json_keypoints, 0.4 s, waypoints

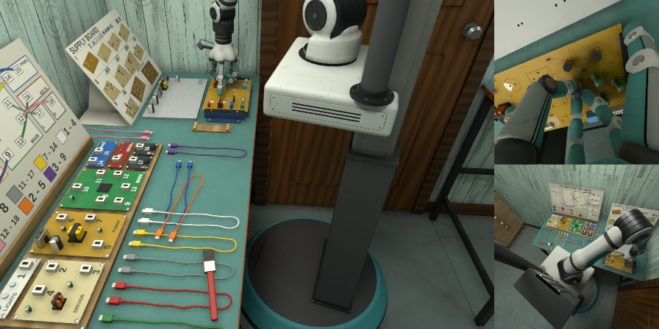R 457 -278 841, 0 0 -100, -86 -50 0, 10, tips 0 -12 145, 90 -30 145, 7 10 146, -8 11 146, -98 -32 141. Base. Camera -31 914 1461, 24 -74 -62, -95 -32 1
{"arm": {"points": [456.6, -278.0, 961.0, 470.1, -270.4, 841.0, 444.2, -285.4, 840.9], "thumb": [0.0, -12.5, 145.4], "index": [89.9, -29.6, 144.8], "middle": [7.4, 10.3, 145.8], "ring": [-8.2, 11.1, 145.5], "little": [-98.3, -32.0, 141.1]}, "base": [0.0, 0.0, 0.000]}

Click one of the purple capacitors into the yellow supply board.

{"arm": {"points": [457.2, -278.8, 956.6, 465.5, -273.6, 836.6, 448.2, -283.7, 836.6], "thumb": [0.0, 7.4, 131.9], "index": [89.8, -29.7, 144.9], "middle": [-4.3, -5.5, 133.1], "ring": [2.6, -4.0, 134.0], "little": [-100.3, -32.5, 140.2]}, "base": [-0.4, 0.2, 0.000]}
